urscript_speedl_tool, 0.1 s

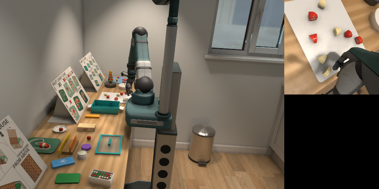R -52 700 1797, 20 80 -56, -27 60 75, 44, tips 17 0 124, 16 74 107, 6 44 74. Base. Camera 1621, 2 36 93, 100 -6 0

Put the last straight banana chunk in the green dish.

speedl(in_tool([0.004, 0.032, 0.038, 0.00, -0.03, -0.03]), a=5)
rq_move(133)
set_thumb([0.002, -0.019, 0.001])
set_index([0.000, 0.000, 0.000])
set_middle([0.000, 0.000, 0.000])
set_base([0.000, 0.000, 0.00])
